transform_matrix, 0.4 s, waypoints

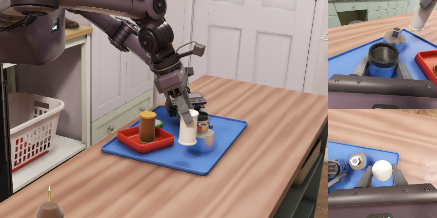R 546 -258 132, 44 -1 -90, -3 -100 0, 44. L 568 -86 33, 48 -79 -39, -86 -52 0, 58. Base. Camera 602 -1488 591, -9 94 -34, 99 11 5
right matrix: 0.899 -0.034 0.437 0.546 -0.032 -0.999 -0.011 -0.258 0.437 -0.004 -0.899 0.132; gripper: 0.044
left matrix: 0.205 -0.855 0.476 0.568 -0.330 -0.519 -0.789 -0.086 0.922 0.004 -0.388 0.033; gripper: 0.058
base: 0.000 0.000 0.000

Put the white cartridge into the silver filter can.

right matrix: 0.899 0.072 0.432 0.553 0.065 -0.997 0.033 -0.193 0.433 -0.001 -0.901 0.178; gripper: 0.039
left matrix: 0.202 -0.855 0.477 0.568 -0.329 -0.518 -0.790 -0.085 0.923 0.003 -0.386 0.033; gripper: 0.048
